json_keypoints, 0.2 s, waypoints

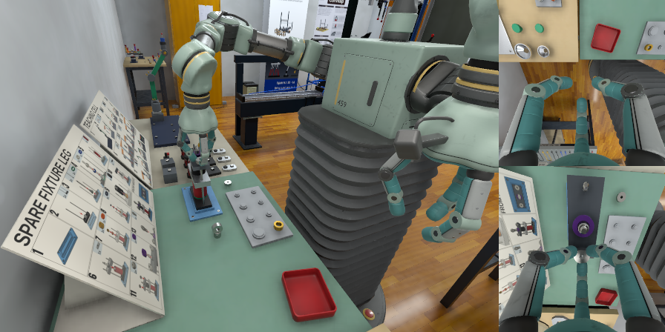R 524 -80 187, 0 -8 -100, -89 46 -4, 18, tips 0 -17 146, 15 8 146, -15 9 145. L 328 366 302, -1 -1 -100, 49 -87 0, 36, tips 0 26 146, 22 -13 147, -22 -13 147. Base. Camera 630 491 505, -35 -79 -51, -92 38 4
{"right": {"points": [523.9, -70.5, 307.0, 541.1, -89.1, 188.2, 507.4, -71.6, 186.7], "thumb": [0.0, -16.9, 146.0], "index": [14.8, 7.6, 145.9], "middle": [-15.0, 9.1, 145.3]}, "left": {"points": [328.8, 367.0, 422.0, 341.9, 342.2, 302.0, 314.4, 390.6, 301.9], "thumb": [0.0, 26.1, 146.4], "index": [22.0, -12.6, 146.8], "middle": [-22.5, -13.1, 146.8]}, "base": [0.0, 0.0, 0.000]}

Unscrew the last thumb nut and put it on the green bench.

{"right": {"points": [523.1, -69.3, 307.7, 534.8, -78.3, 188.1, 511.8, -80.3, 188.2], "thumb": [0.0, -3.4, 139.3], "index": [-0.6, 0.5, 137.5], "middle": [0.3, -0.2, 137.3]}, "left": {"points": [328.6, 367.1, 422.0, 341.8, 342.1, 302.1, 314.1, 390.8, 302.0], "index": [22.4, -12.7, 146.9], "middle": [-22.7, -13.4, 146.9]}}
